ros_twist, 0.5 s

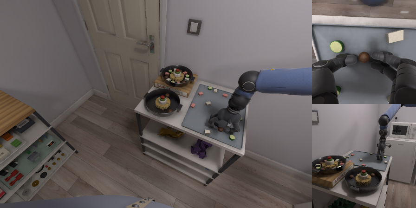R 678 -201 12, 0 0 -100, 16 99 0, 34, tips 0 -29 159, 15 28 160, -15 28 161. Camera 132 20 737, 63 22 -75, 32 -95 -1

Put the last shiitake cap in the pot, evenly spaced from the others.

twist: {linear: {x: 0.000, y: 0.000, z: 0.000}, angular: {x: 0.00, y: 0.00, z: 0.00}}
gripper: {position: 0.017}
thumb: {thumb_x: 0.000, thumb_y: 0.014, thumb_z: 0.000}
index: {index_x: 0.000, index_y: -0.020, index_z: 0.000}
middle: {middle_x: 0.000, middle_y: -0.023, middle_z: 0.000}
